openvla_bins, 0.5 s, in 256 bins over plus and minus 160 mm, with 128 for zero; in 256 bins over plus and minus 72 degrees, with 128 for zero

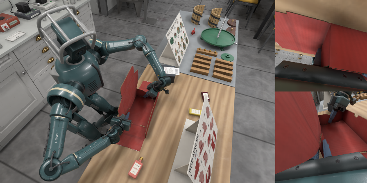R -70 140 1042, 27 -44 86, 96 23 -18, 13. L 55 28 1175, -53 42 73, -30 72 -63, 2. Base. Camera 1706, 0 -66 -75

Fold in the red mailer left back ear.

128 128 129 128 128 128 65 128 128 128 128 128 128 0 128 128 128
